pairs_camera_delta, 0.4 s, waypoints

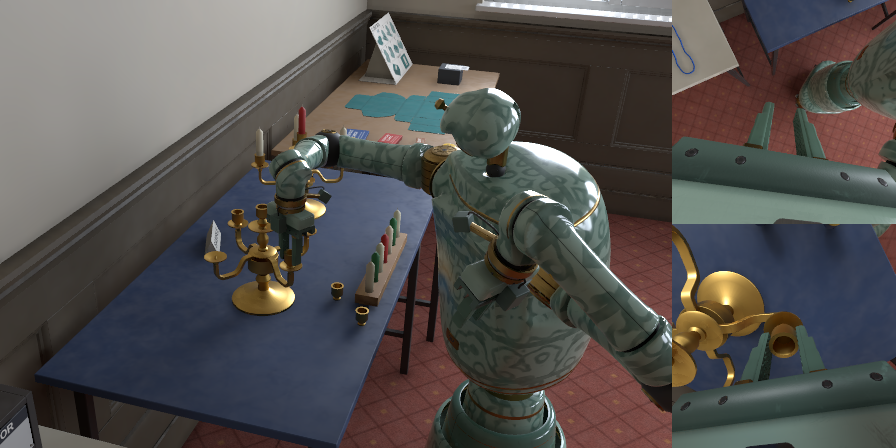R -102 73 1644, -3 89 45, 68 34 -64, 30. L 198 135 1090, -28 64 71, 80 -25 55, 26. Base. Camera 985, 3 -89 -45

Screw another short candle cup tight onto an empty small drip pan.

R: position x=+0 y=+1 z=+1 rotation rx=-0.1 ry=-0.6 rz=-0.9 grip=+13 | L: position x=+0 y=+0 z=+0 | base forward=+0 left=+0 turn_left=+0.0
